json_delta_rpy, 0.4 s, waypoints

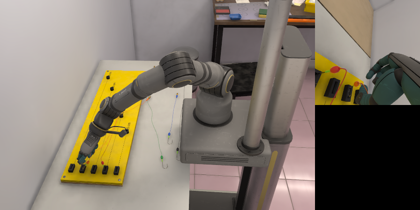R 511 201 87, 33 -7 -94, 42 90 8, 7, tips 14 25 91, 15 54 92, 6 36 63. Base. Camera 147 923 935, 10 -77 -63, -99 -10 -4

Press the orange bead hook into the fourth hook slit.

{"arm": {"position": {"x": -0.4, "y": 1.5, "z": -6.0}, "rotation": {"roll": 0.2, "pitch": -5.1, "yaw": 0.0}, "thumb": {"thumb_x": 0.0, "thumb_y": -0.2, "thumb_z": 0.0}, "index": {"index_x": -0.2, "index_y": 0.0, "index_z": -0.1}, "middle": {"middle_x": 0.0, "middle_y": -0.7, "middle_z": -0.7}}, "base": {"forward": 0.2, "left": -0.1, "turn_left": 0.0}}
